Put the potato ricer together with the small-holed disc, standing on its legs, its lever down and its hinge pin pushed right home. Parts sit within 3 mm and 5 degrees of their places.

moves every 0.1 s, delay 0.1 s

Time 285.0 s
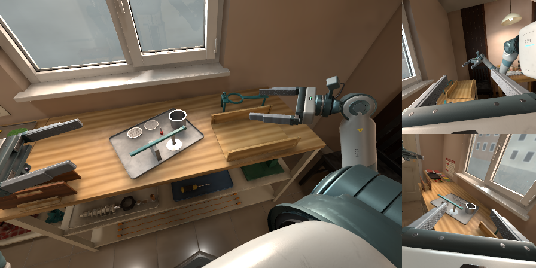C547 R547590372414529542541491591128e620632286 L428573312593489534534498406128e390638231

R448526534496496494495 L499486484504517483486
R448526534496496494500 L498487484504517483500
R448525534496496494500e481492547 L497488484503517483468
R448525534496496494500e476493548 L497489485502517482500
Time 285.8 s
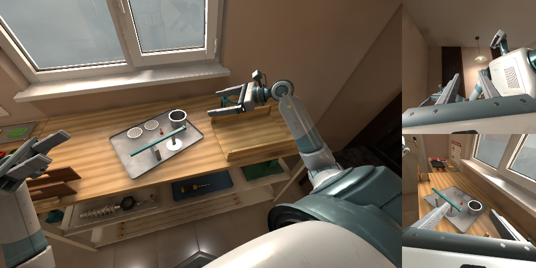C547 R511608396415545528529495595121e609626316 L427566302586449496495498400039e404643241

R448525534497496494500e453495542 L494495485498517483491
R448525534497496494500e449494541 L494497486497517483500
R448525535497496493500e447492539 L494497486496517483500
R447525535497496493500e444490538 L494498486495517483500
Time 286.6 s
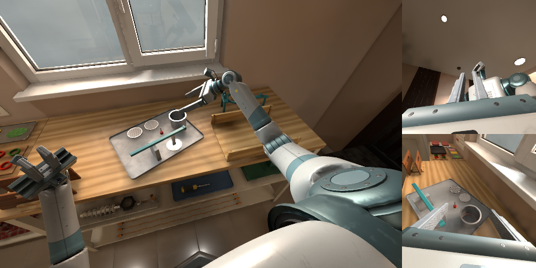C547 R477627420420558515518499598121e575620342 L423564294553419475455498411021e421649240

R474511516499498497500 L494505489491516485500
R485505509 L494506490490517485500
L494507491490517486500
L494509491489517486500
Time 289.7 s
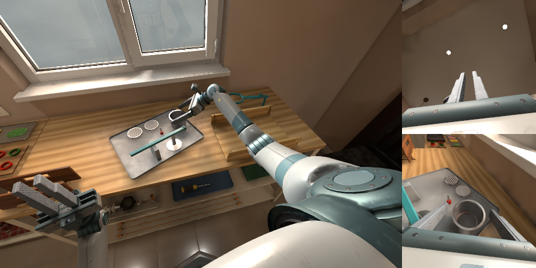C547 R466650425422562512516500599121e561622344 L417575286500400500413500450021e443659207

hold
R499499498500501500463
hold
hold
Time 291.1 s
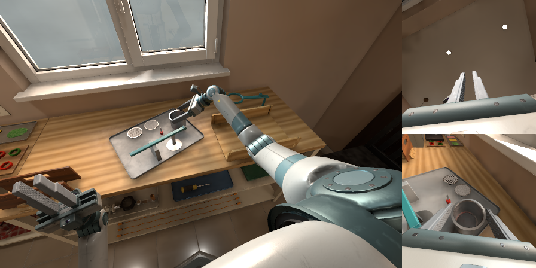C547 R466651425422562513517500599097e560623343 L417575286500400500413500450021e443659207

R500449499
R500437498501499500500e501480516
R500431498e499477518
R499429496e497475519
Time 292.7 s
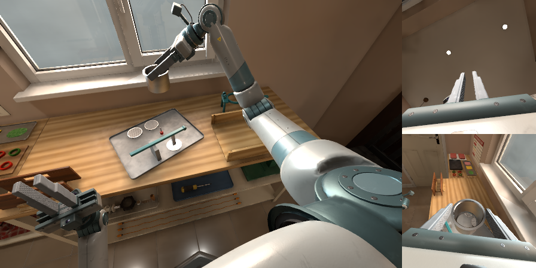C547 R455571397422562503503500600097e553594362 L417575286500400500413500450021e443659207

R483447452500493500500e479467511
R482449452500493500500e485461512
R481451449500493500500e483462510
R481453447500492501500e485461509
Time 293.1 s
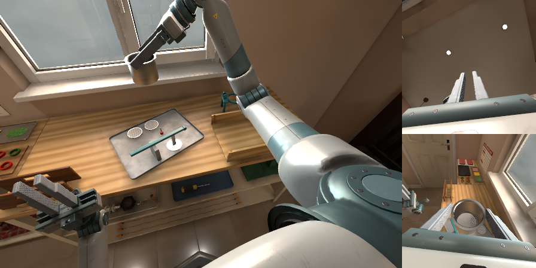C547 R450553381422562497495500600097e547583365 L417575286500400500413500450021e443659207

R480456444500492501500e483463507
R480460443500492500500e480464505
R479465440500491500500e470472501
R478469438500491500500e467475499
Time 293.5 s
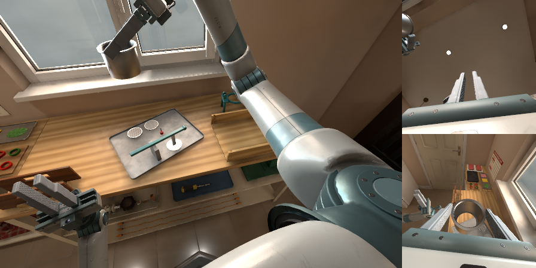C547 R443539363422562490486499599097e541570368 L417575286500400500413500450021e443659207

R477476435500490500500e462481496
R476481434500490500500e461484494
R476488432499490500500
R476495432499490501500
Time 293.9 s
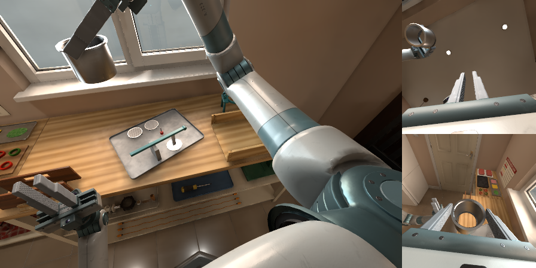C547 R435531341424562481475499597097e529562367 L417575286500400500413500450021e443659207

R476504432500490501500
R477511433500490501500
R478518434500491500500
R478523436500491500500
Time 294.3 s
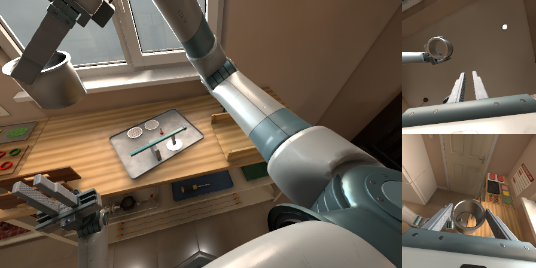C547 R427533318426562472464499593097e516561364 L417575286500400500413500450021e443659207

R479529439500491500500e465524482
R480533442499491500500e468528481
R482534447499492500500
R485532453500493500500
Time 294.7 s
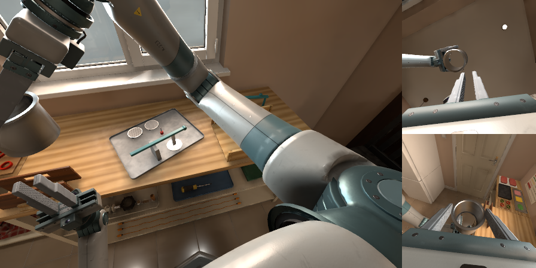C547 R419543298430562465455500589097e504567358 L417575286500400500413500450021e443659208

R489526463500495500500
R493519472500496500500
R496511484
hold
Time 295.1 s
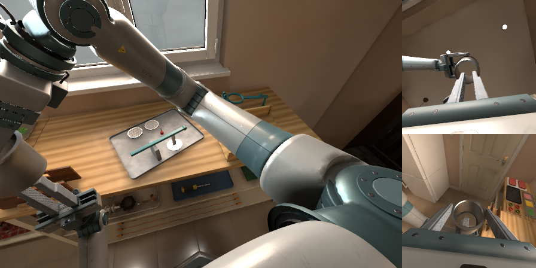C547 R415552285432562461450500587097e498574353 L417575286500400500413500450021e443659208

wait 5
R502499500
hold
hold
R502499499
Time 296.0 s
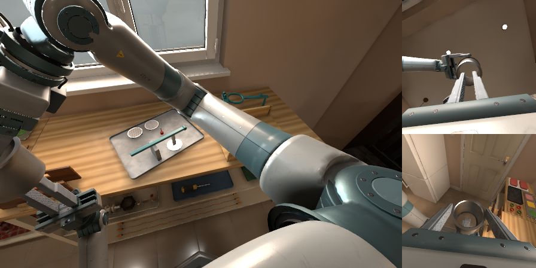C547 R415553285432562460449500586097e497575352 L417575286500400500413500450021e443659208

hold
hold
R500511500
R499525501
R499542501
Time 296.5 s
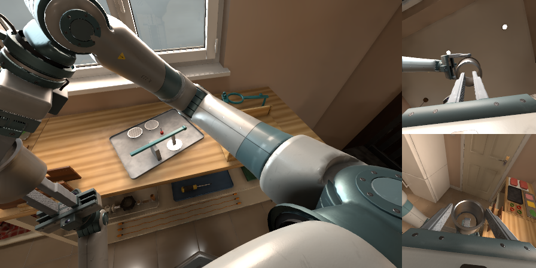C547 R415555285432562460449500586097e497576352 L417575287500400500413500450021e443659208

R500553500e519552493
R501559499
R502559499
R502553499500500500500
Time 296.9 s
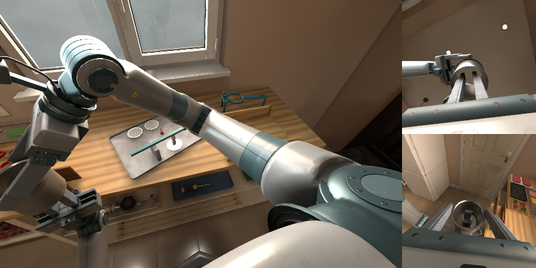C547 R414573285432562460449500586097e503591350 L417575287500400500413500450021e443659207

R501545499
R501533499
R501521499
R501511499
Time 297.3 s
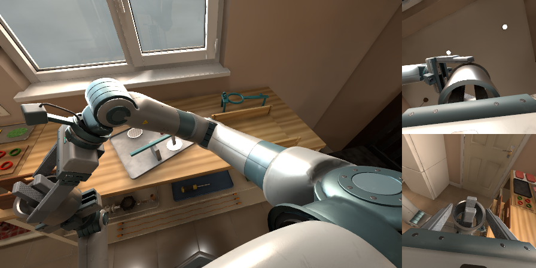C547 R414588285432561460449500586097e510604347 L417575287500400500413500450021e443659207

hold
hold
hold
R501499500500500500521
hold
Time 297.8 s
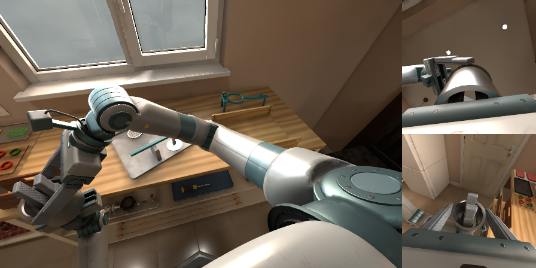C547 R414590285432562460449500586097e511606346 L417575287500400500413500450021e443659208

hold
R501499499
R503498500
R511491505
R520484513
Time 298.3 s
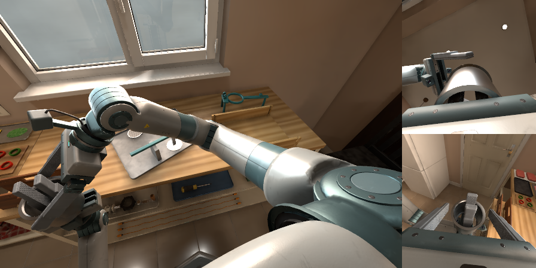C547 R415590285432562460449500586118e512606347 L417575287500400500413500450021e443659208

R528482528500503500500
R530488543500505499500
R524503554501508499500
R515517560501510498500
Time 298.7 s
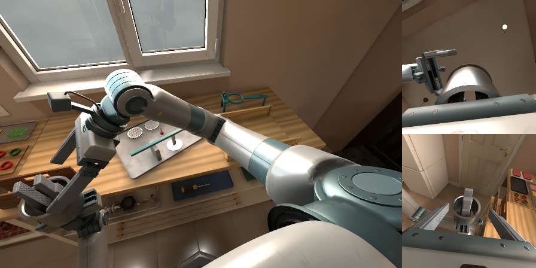C547 R422585294431562462452500588118e519603352 L417575287500400500413500450021e443659208

R507528562501512498500e541515502
R504531563501513498500e537516499
R503532564501513498500
R504532564501513497490
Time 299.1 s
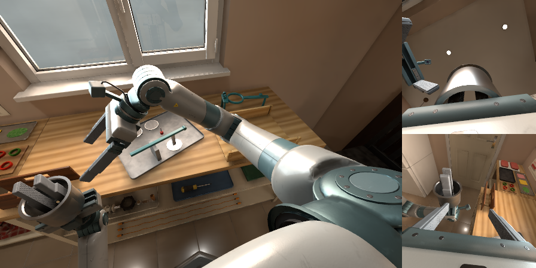C547 R426593315428563471463500593118e534606354 L417575287500400500413500450021e443659207

R505532564501513497500
R505532564501513497489
R504532563501513498500
R504532563501512498495
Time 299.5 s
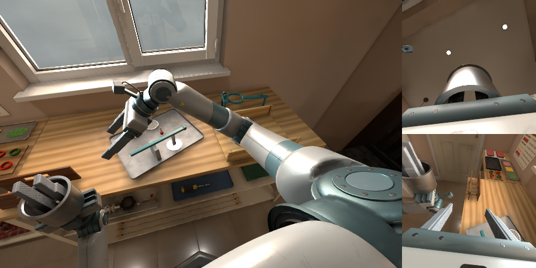C547 R427604337427566483477501597096e544609353 L417575286500400500413500450021e443659207

R504531564501513498500
R505531564501513497500
R505532563501513497500
R505531563501513497500
